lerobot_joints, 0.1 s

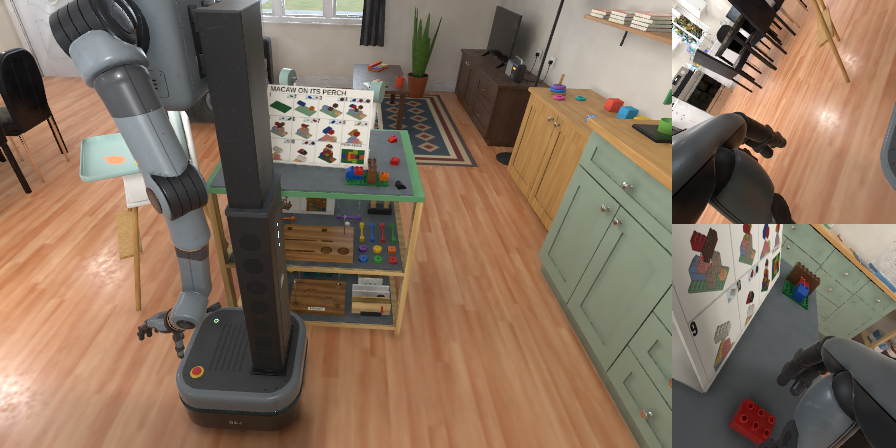R joints -18 96 -66 108 -92 43 18, -10 -407 880, 1 1 -100, -97 23 -1, 59, tips 17 9 124, 27 84 125, 6 84 125, -13 40 67. L joints -28 23 -46 55 42 30 -40, 111 260 617, 20 14 -97, -85 52 -9, 96, tips 17 13 122, 29 -106 123, 6 -107 125, -18 -107 121. Torso joints 852. Base. Camera -375 911 1520, 3 -81 -59, -100 -5 2
{"right_j1.pos": -17.7, "right_j2.pos": 96.4, "right_j3.pos": -65.8, "right_j4.pos": 108.5, "right_j5.pos": -92.0, "right_j6.pos": 42.6, "right_j7.pos": 17.8, "right_grip.pos": 62, "right_thumb_x.pos": 17.0, "right_thumb_y.pos": 8.7, "right_thumb_z.pos": 124.0, "right_index_x.pos": 27.0, "right_index_y.pos": 84.3, "right_index_z.pos": 124.8, "right_middle_x.pos": 5.6, "right_middle_y.pos": 84.3, "right_middle_z.pos": 124.6, "right_ring_x.pos": -13.1, "right_ring_y.pos": 40.4, "right_ring_z.pos": 66.6, "left_j1.pos": -28.0, "left_j2.pos": 23.4, "left_j3.pos": -45.7, "left_j4.pos": 55.1, "left_j5.pos": 42.2, "left_j6.pos": 29.7, "left_j7.pos": -40.4, "left_grip.pos": 100, "left_thumb_x.pos": 16.9, "left_thumb_y.pos": 12.7, "left_thumb_z.pos": 121.9, "left_index_x.pos": 29.1, "left_index_y.pos": -106.0, "left_index_z.pos": 123.5, "left_middle_x.pos": 5.6, "left_middle_y.pos": -107.0, "left_middle_z.pos": 124.6, "left_ring_x.pos": -18.0, "left_ring_y.pos": -107.0, "left_ring_z.pos": 121.0, "t1.pos": 851.6, "forward.pos": 0.0, "left.pos": 0.0, "turn_left.pos": 0.0}

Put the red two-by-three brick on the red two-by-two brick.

{"right_j1.pos": -16.6, "right_j2.pos": 92.6, "right_j3.pos": -65.9, "right_j4.pos": 105.7, "right_j5.pos": -95.1, "right_j6.pos": 44.2, "right_j7.pos": 19.2, "right_grip.pos": 61, "right_thumb_x.pos": 17.0, "right_thumb_y.pos": 8.7, "right_thumb_z.pos": 124.0, "right_index_x.pos": 26.7, "right_index_y.pos": 84.5, "right_index_z.pos": 124.8, "right_middle_x.pos": 5.6, "right_middle_y.pos": 84.5, "right_middle_z.pos": 124.6, "right_ring_x.pos": -13.5, "right_ring_y.pos": 40.4, "right_ring_z.pos": 66.7, "left_j1.pos": -27.9, "left_j2.pos": 23.3, "left_j3.pos": -45.7, "left_j4.pos": 55.0, "left_j5.pos": 42.2, "left_j6.pos": 29.7, "left_j7.pos": -40.3, "left_grip.pos": 100, "left_thumb_x.pos": 16.8, "left_thumb_y.pos": 12.6, "left_thumb_z.pos": 122.0, "left_index_x.pos": 29.1, "left_index_y.pos": -106.0, "left_index_z.pos": 123.5, "left_middle_x.pos": 5.6, "left_middle_y.pos": -106.9, "left_middle_z.pos": 124.6, "left_ring_x.pos": -18.0, "left_ring_y.pos": -107.0, "left_ring_z.pos": 121.0, "t1.pos": 851.6, "forward.pos": 0.1, "left.pos": 0.0, "turn_left.pos": 0.0}
